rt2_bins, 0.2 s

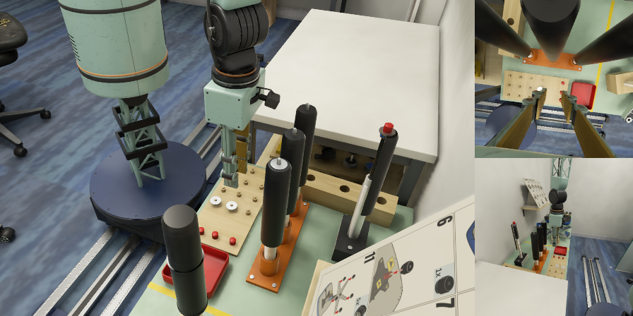R 81 -647 223, 0 0 -100, -78 -62 0, 42. Base. Camera -213 -1197 799, 36 67 -65, 88 -48 0

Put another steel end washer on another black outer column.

0 135 146 95 128 128 128 194 128 128 128
